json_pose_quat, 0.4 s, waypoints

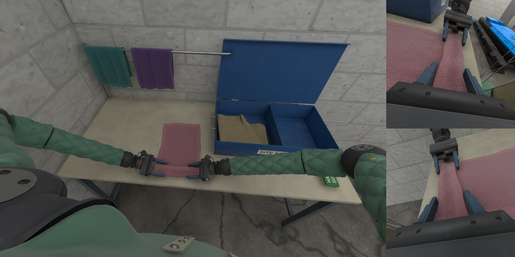R 517 193 16, -24 89 -39, 96 27 1, 64. L 479 333 16, 25 -89 -39, -96 -26 -1, 64. Base. Head 20 49. Camera 135 32 860, 61 22 -76, 34 -94 0
{"right": {"position": [0.517, 0.193, 0.016], "rotation": [0.438, -0.502, -0.664, -0.339], "gripper": 0.064}, "left": {"position": [0.479, 0.333, 0.016], "rotation": [0.333, 0.660, -0.507, 0.443], "gripper": 0.064}, "base": [0.000, 0.000, 0.000], "head": [0.351, 0.851]}

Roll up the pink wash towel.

{"right": {"position": [0.516, 0.193, 0.014], "rotation": [0.439, -0.505, -0.664, -0.334], "gripper": 0.054}, "left": {"position": [0.478, 0.333, 0.014], "rotation": [0.335, 0.664, -0.505, 0.438], "gripper": 0.054}}
